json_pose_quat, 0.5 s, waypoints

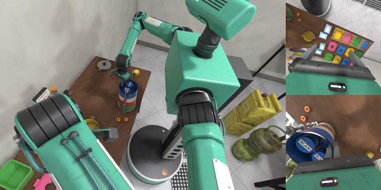R 395 -207 955, 0 1 -100, 82 -57 0, 3. L 427 403 1314, 1 1 -100, 0 100 1, 110. Base. Camera 303 505 1747, -7 -62 -78, -99 -6 13
{"right": {"position": [0.395, -0.207, 0.955], "rotation": [0.004, -0.886, -0.463, -0.005], "gripper": 0.003}, "left": {"position": [0.427, 0.403, 1.314], "rotation": [0.003, 0.000, 1.000, 0.005], "gripper": 0.110}, "base": [0.000, 0.000, 0.000]}

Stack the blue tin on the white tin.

{"right": {"position": [0.394, -0.208, 0.971], "rotation": [0.004, -0.886, -0.463, -0.004], "gripper": 0.036}, "left": {"rotation": [0.003, 0.000, 1.000, 0.006]}}
